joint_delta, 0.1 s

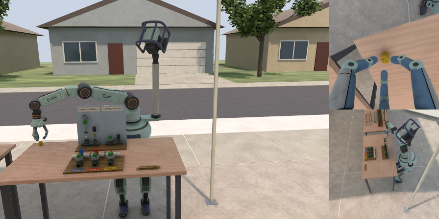R joints 73 63 43 11 71 -120, 177 -663 61, -1 0 -100, 72 70 0, 36, tips 0 -26 146, 23 13 146, -22 13 146. Torso joints 160. Base. Camera 2027 84 685, -97 9 -23, 10 100 -1

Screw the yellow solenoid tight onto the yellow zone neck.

R499501504500495500501t500500500i501500500m500500500 B500500500
